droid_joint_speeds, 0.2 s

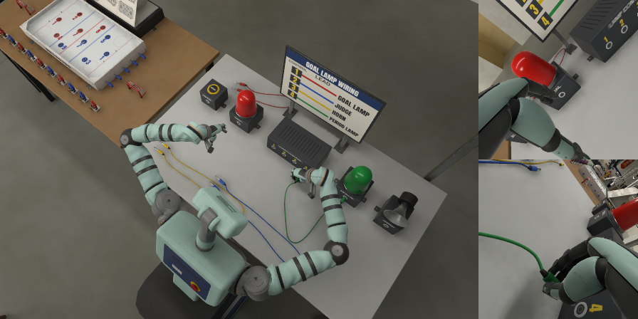R joints 105 59 -74 84 -78 73 111, 605 -90 49, 5 1 -100, -1 100 1, 9, tips 13 28 104, 18 50 105, 3 51 105. L joints 93 97 -39 127 121 -104 90, 491 271 179, 0 0 -100, -100 0 0, 81, tips 13 10 103, 18 -89 104, 3 -90 105. Torso joints 99. Base. Camera 33 -278 1526, 30 28 -91, 64 -77 -3

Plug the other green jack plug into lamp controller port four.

[0.05, -0.11, -0.03, -0.23, 0.00, 0.13, -0.13, 1.00, 0.000, 0.000, 0.000, 0.000, 0.000, 0.000, 0.000, 0.000, 0.000, 0.00, 0.00, 0.00, 0.00, 0.00, 0.00, 0.00, 0.00, 0.000, 0.000, 0.000, 0.000, 0.000, 0.000, 0.000, 0.000, 0.000, 0.000, 0.000, 0.000, 0.00]
